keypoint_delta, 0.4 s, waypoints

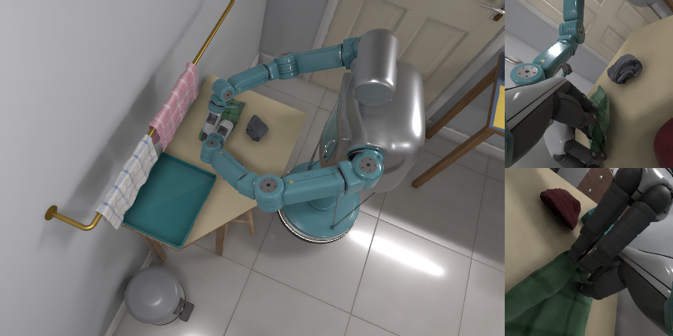R -45 1396 748, -13 99 7, -38 2 -92, 14, tips 15 33 125, 21 65 126, 4 61 125. L 13 1346 740, -7 91 40, -42 34 -84, 0, tips 15 -37 125, 22 -50 126, 4 -48 126. Base. Camera 2213, 9 91 40, 100 -10 0

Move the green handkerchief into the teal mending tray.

R501502508497500487507500513t500508500i500489500m500492500 L499500501498502495502499503t500491498i499506498m500504498
